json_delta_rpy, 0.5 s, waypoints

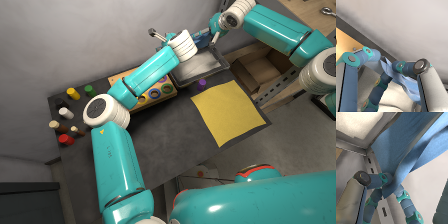R 734 -39 159, 61 6 -79, 76 26 60, 1, tips 0 -9 120, 101 0 103, 0 6 119, -28 0 124. L 665 156 157, 74 8 -67, 64 22 73, 0, tips 0 9 121, 30 0 124, 0 -5 119, -98 0 107. Base. Camera 157 237 642, 40 -8 -91, -12 -99 4

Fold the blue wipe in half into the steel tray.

{"right": {"position": {"x": 29.2, "y": -28.2, "z": -29.5}, "rotation": {"roll": -0.2, "pitch": -6.2, "yaw": -1.5}, "grip": 0.00, "thumb": {"thumb_x": 0.0, "thumb_y": 6.4, "thumb_z": -3.5}, "index": {"index_x": -0.6, "index_y": 0.0, "index_z": 0.7}, "middle": {"middle_x": 0.0, "middle_y": -9.5, "middle_z": -5.9}, "ring": {"ring_x": 0.3, "ring_y": 0.0, "ring_z": -0.1}}, "left": {"position": {"x": 27.1, "y": -29.3, "z": -30.3}, "rotation": {"roll": 0.3, "pitch": -1.6, "yaw": 0.4}, "thumb": {"thumb_x": 0.0, "thumb_y": -6.7, "thumb_z": -3.7}, "index": {"index_x": -0.3, "index_y": 0.0, "index_z": -0.1}, "middle": {"middle_x": 0.0, "middle_y": 8.9, "middle_z": -5.3}, "ring": {"ring_x": 0.6, "ring_y": 0.0, "ring_z": 0.0}}, "base": {"forward": -0.1, "left": 0.0, "turn_left": 0.0}}
